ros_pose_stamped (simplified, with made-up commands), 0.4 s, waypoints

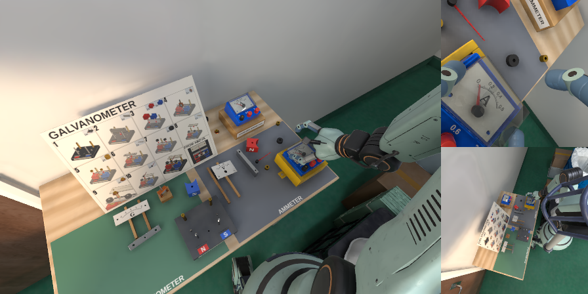R 393 -88 114, 59 28 -75, 71 -63 32, 87, tips 0 -59 146, 36 21 146, -45 29 147. Base. Camera 40 205 678, 53 -3 -85, -7 -100 0
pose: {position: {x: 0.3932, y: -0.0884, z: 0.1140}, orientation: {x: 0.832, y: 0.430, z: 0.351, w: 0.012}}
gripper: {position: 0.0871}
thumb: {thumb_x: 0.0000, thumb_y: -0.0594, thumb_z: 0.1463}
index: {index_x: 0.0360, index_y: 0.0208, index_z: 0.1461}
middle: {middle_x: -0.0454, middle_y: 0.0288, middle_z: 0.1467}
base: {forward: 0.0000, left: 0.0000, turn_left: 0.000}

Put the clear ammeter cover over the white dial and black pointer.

pose: {position: {x: 0.3931, y: -0.0884, z: 0.1119}, orientation: {x: 0.832, y: 0.430, z: 0.351, w: 0.012}}
gripper: {position: 0.0740}
thumb: {thumb_x: 0.0000, thumb_y: -0.0496, thumb_z: 0.1462}
index: {index_x: 0.0340, index_y: 0.0196, index_z: 0.1455}
middle: {middle_x: -0.0352, middle_y: 0.0177, middle_z: 0.1457}
